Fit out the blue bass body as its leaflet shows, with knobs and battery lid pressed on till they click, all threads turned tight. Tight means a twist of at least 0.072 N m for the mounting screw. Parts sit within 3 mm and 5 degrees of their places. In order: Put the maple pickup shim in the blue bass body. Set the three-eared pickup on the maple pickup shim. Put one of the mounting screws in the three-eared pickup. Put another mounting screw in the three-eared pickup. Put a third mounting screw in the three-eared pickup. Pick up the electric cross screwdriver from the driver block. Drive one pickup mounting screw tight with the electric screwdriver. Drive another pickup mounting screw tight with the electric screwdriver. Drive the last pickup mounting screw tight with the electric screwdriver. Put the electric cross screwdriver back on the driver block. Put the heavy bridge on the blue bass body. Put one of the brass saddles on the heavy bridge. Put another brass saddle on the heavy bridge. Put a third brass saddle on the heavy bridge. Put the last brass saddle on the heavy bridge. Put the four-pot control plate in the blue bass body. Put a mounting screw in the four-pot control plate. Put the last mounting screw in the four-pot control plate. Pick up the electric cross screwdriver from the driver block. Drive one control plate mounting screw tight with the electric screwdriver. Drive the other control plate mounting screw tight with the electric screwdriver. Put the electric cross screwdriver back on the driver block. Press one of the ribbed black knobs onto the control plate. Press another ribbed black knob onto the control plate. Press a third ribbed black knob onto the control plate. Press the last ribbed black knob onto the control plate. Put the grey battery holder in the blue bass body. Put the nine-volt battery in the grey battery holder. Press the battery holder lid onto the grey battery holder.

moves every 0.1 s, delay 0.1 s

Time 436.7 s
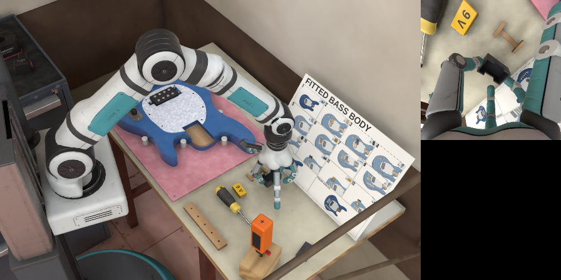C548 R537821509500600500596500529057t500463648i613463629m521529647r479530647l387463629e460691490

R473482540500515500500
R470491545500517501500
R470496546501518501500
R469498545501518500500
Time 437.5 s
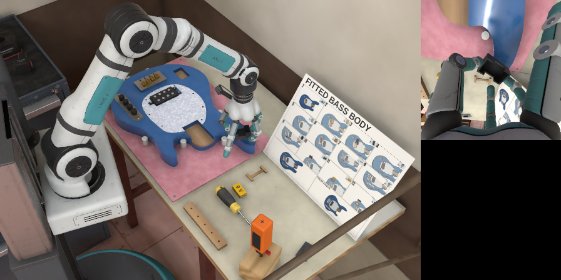C548 R512814548500600500598500480057t500463648i613463629m521529647r479530647l387463629e447686505

R470498545501518500500
R470498545500518500500
R469498545500517501500
R469498545501517500500
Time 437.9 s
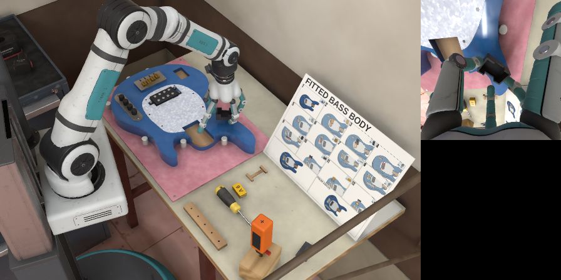C548 R497814571500600499587500452057t500463648i613463629m521529647r479530647l387463629e442687514

R470498545501518500500
R469498545501518500500
R469499545501517500500
R470498545501517501500
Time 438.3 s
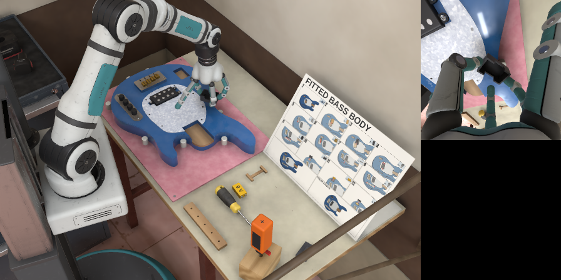C548 R485813589500600500574499432057t500463648i613463629m521529647r479530647l387463629e437691523

R470498544501517501500
R469498545501517500500
R469499545501517500500
R470501544501517500500
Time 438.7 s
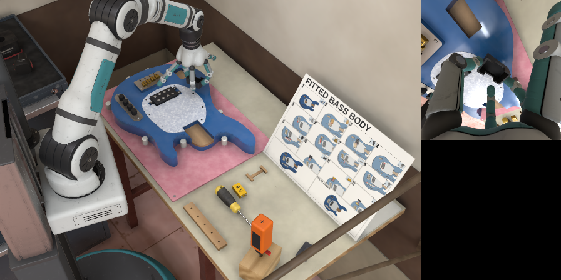C548 R471813612500600500551500414057t500463648i613463629m521529647r479530647l387463629e432697534

R473502540501516500500
R480506529501512500500
R488508516501507500500
R494505506
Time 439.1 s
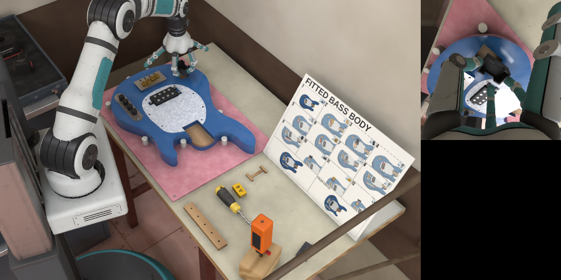C548 R462816625500600500535500406057t500463648i613463629m521529647r479530647l387463629e429705541

hold
hold
R500499499500500501500
hold
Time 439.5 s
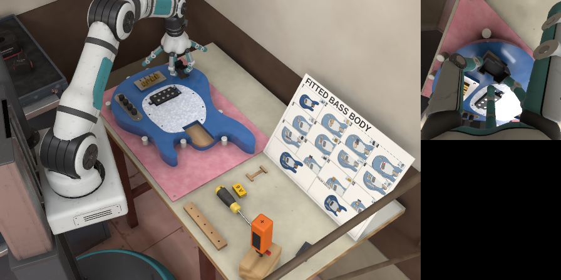C548 R461816627499600500534501406057t500463648i613463629m521529647r479530647l387463629e429706542

hold
hold
hold
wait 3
R500504498501501500500
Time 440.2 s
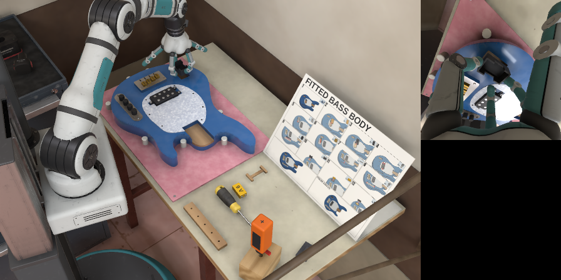C548 R461817627499600500534501406057t500463648i613463629m521529647r479530647l387463629e430706542

R501509498502502501500
R501508498
R500505498501501501500
R499503498
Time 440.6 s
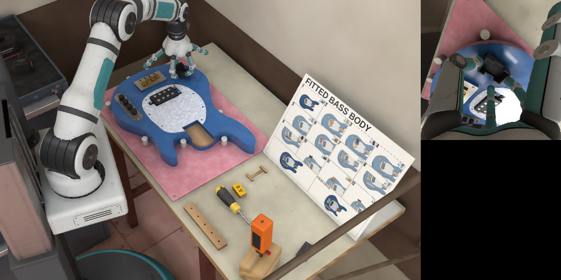C548 R462820627498600503531503405057t500463648i613463629m521528647r479530647l387463629e430707542

R499503498
hold
Rt500500498m500499500
Rt500500497
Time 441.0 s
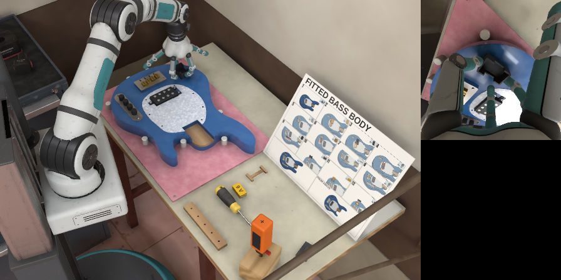C548 R462821626498600503531503405057t500462647i613463629m521529647r479530647l387463629e431707542

Rt500499497m499499499
Rt500502497m499498499
Rt500503499m498497498
R499499499t500506500m498496498
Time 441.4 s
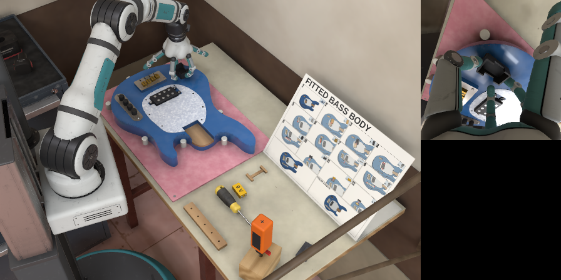C548 R462821626498600502531503405058t500462645i613463629m521529647r479530647l387463629e431707543

hold
R499498499
Rt500501501m500499501
Rt500501502m499497501
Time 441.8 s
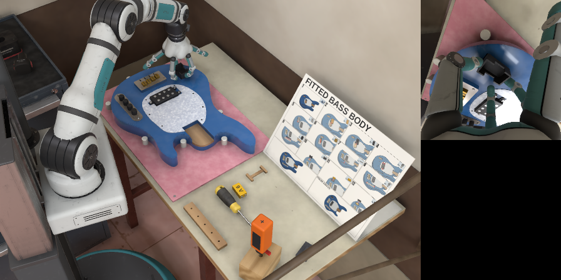C548 R462821627498600502532503405057t500463646i613463629m521530647r479530647l387463629e431707543

Rm499496501
Rm498494500
R499499499t500503499m497493498
R499496499t500504497m498494498
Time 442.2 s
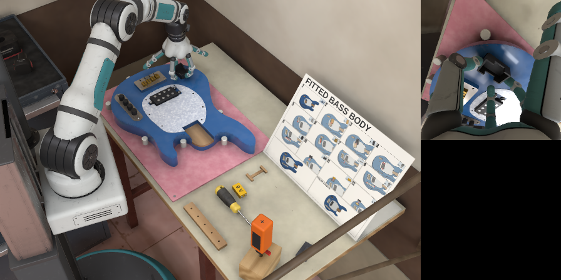C548 R462821626498600502531503405057t500462648i613463629m521529648r479530647l387463629e431707543

R499491499
R499490498
R499494498
hold
